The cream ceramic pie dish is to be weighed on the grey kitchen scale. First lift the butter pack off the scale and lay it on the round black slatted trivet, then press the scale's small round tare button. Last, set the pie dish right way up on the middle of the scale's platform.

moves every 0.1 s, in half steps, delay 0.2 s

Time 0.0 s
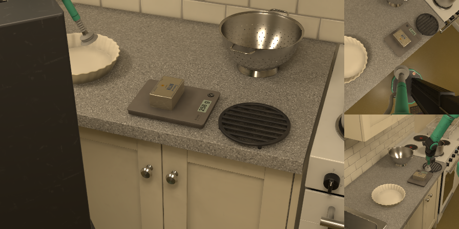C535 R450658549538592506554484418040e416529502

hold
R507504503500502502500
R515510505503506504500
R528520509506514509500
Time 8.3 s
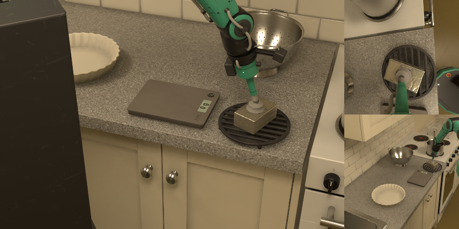C535 R552705542528595513469522408040e481584509

hold
R489490496502500498500
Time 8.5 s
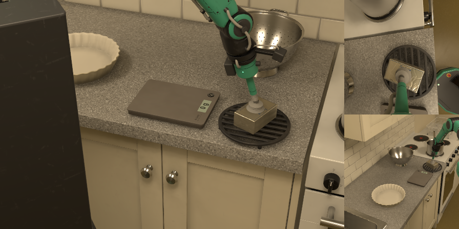C535 R552704542529595513469522408040e481584509

R481472497
R468456512503496493500
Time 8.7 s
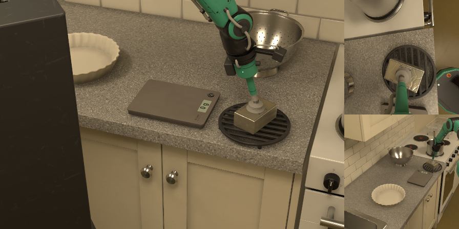C535 R552704542529595513469522408040e481584509

R456446537504490491500
R447462565504486491500
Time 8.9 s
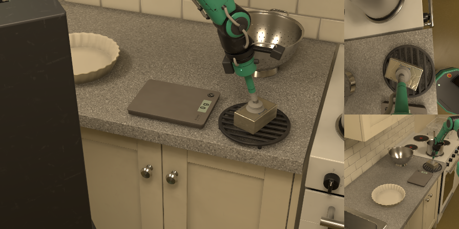C535 R551702541530595514469523408040e480580508

R445488586503482493500
R444506594503480495500
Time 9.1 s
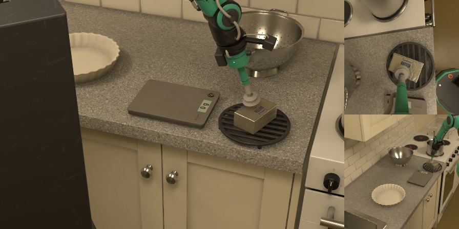C535 R546696545533593516473526407040e476573509

R448508593503480495500
R452514582504480497500
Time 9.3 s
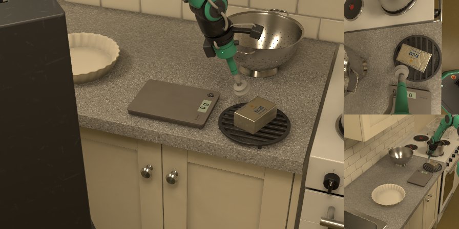C535 R540694554534592520480528406040e473571514

R456516571502484498500
R467516551502488500500
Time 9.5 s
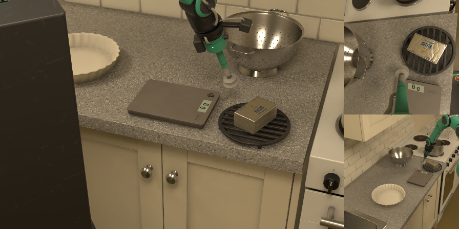C535 R536695561534591522485529405040e470572518

R480510534502492500500
R490506514
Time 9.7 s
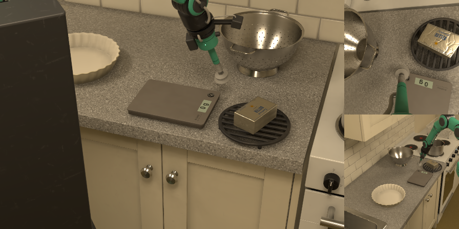C535 R531698572533591526494529405040e468574522

hold
hold
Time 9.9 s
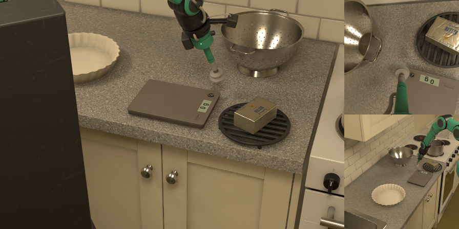C535 R528699576532591527497530405040e467576524

hold
hold
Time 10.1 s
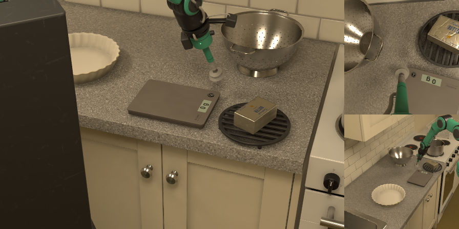C535 R528699576532591527497530405040e467576524

R496498499
R495496497
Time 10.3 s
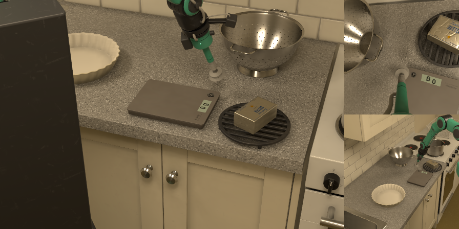C535 R528699576532591527497530405040e467576524

R495494495
hold
